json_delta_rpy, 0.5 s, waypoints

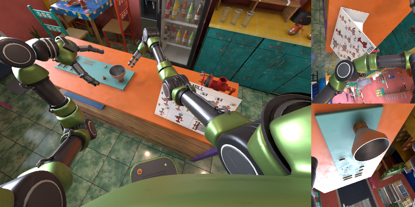R 806 -30 199, 0 63 -78, -87 38 31, 126, tips 0 -75 146, 12 74 147, -12 74 146. L 539 134 416, 6 -62 -78, 91 -28 29, 126, tips 0 75 145, 12 -74 147, -12 -74 146. Base. Camera 101 -15 782, 49 -12 -87, -23 -97 0

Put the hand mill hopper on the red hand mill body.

{"right": {"position": {"x": 6.8, "y": 138.7, "z": -45.9}, "rotation": {"roll": -2.7, "pitch": -18.6, "yaw": 2.7}, "thumb": {"thumb_x": 0.0, "thumb_y": 0.1, "thumb_z": 0.0}, "index": {"index_x": 0.0, "index_y": -0.1, "index_z": 0.1}, "middle": {"middle_x": 0.0, "middle_y": -0.1, "middle_z": 0.1}}, "left": {"position": {"x": -0.2, "y": 0.8, "z": 0.0}, "thumb": {"thumb_x": 0.0, "thumb_y": -0.1, "thumb_z": 0.0}, "index": {"index_x": 0.0, "index_y": 0.6, "index_z": 0.0}, "middle": {"middle_x": 0.0, "middle_y": 0.1, "middle_z": 0.1}}}
